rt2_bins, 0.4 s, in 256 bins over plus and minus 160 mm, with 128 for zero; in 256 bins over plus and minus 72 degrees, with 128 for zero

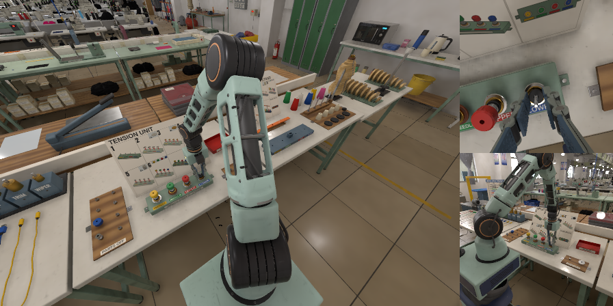R 484 -67 70, 1 0 -100, -1 -100 0, 24. Base. Camera -13 90 726, 58 -39 -71, -56 -83 0

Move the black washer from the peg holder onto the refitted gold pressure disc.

0 128 128 133 128 128 128 182 128 128 128
